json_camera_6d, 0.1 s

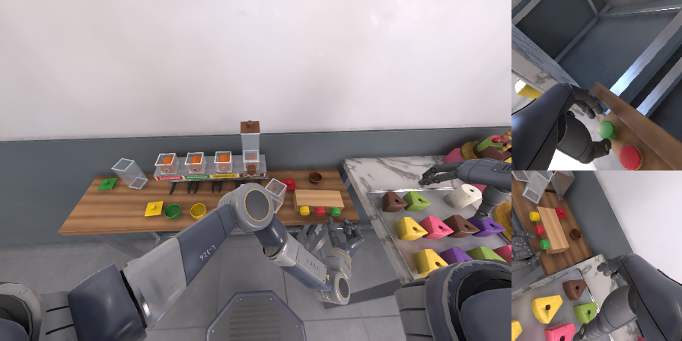R 471 64 426, 15 57 81, -53 -64 55, 96, tips 15 -12 123, 21 106 124, 4 106 125, -13 107 122, -28 104 102. L 288 180 620, 1 -70 71, -94 -25 -23, 40, tips 15 -19 124, 24 -74 125, 6 -75 125, -10 -40 67, -21 -39 59. Base. Camera 1418, 0 -65 -76
{"right": {"position": [0.471, 0.064, 0.426], "rotation": [-0.832, 0.512, -0.213, -0.535, -0.639, 0.553], "gripper": 0.096, "thumb": [0.015, -0.012, 0.123], "index": [0.021, 0.106, 0.124], "middle": [0.004, 0.106, 0.125], "ring": [-0.013, 0.107, 0.122], "little": [-0.028, 0.104, 0.102]}, "left": {"position": [0.288, 0.180, 0.620], "rotation": [-0.341, 0.670, 0.659, -0.940, -0.250, -0.233], "gripper": 0.040, "thumb": [0.015, -0.019, 0.124], "index": [0.024, -0.074, 0.125], "middle": [0.006, -0.075, 0.125], "ring": [-0.010, -0.040, 0.067], "little": [-0.021, -0.039, 0.059]}, "base": [0.000, 0.000, 0.000]}

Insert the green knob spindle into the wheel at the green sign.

{"right": {"position": [0.471, 0.064, 0.426], "rotation": [-0.833, 0.511, -0.213, -0.533, -0.640, 0.553], "gripper": 0.096, "thumb": [0.015, -0.012, 0.123], "index": [0.021, 0.106, 0.124], "middle": [0.004, 0.106, 0.125], "ring": [-0.013, 0.107, 0.122], "little": [-0.028, 0.104, 0.102]}, "left": {"position": [0.288, 0.178, 0.621], "rotation": [-0.341, 0.670, 0.659, -0.940, -0.250, -0.233], "gripper": 0.040, "thumb": [0.015, -0.019, 0.124], "index": [0.024, -0.074, 0.125], "middle": [0.006, -0.075, 0.125], "ring": [-0.010, -0.040, 0.066], "little": [-0.021, -0.039, 0.059]}, "base": [0.000, 0.000, 0.000]}
